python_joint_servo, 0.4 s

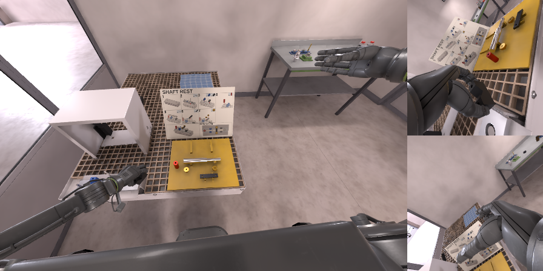R joints -1 67 42 123 -92 64 -85, 457 -345 1454, 48 85 -21, 82 -52 -24, 81, tips 13 -10 103, 18 89 104, 3 90 105, -11 90 102, -24 88 86. L joints -11 72 -32 126 11 -27 31, 384 254 1006, 27 5 -96, -76 63 -19, 51, tips 13 -6 105, 20 -70 105, 6 -70 105, -8 -35 47, -18 -35 43. Torso joints 936. Base. Camera 127 -8 1599, 61 -6 -79, -10 -99 0
right.servo_j([-0.015, 1.171, 0.731, 2.148, -1.597, 1.115, -1.483])
right.gripper.move(0.081)
right.move_thumb(0.013, -0.010, 0.103)
right.move_index(0.018, 0.089, 0.104)
right.move_middle(0.003, 0.090, 0.105)
right.move_ring(-0.011, 0.090, 0.102)
right.move_little(-0.024, 0.088, 0.086)
left.servo_j([-0.198, 1.252, -0.553, 2.192, 0.195, -0.464, 0.542])
left.gripper.move(0.051)
left.move_thumb(0.013, -0.006, 0.105)
left.move_index(0.020, -0.070, 0.105)
left.move_middle(0.006, -0.070, 0.105)
left.move_ring(-0.008, -0.035, 0.047)
left.move_little(-0.018, -0.035, 0.043)
torso.move(0.936)
base.move(0.000, 0.000, 0.000)

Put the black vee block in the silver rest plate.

right.servo_j([-0.015, 1.173, 0.728, 2.147, -1.598, 1.114, -1.482])
left.servo_j([-0.367, 1.246, -0.356, 2.241, 0.090, -0.741, 0.816])
left.gripper.move(0.036)
left.move_thumb(0.014, -0.027, 0.102)
left.move_index(0.020, -0.060, 0.104)
left.move_middle(0.005, -0.058, 0.103)
left.move_ring(-0.008, -0.035, 0.048)
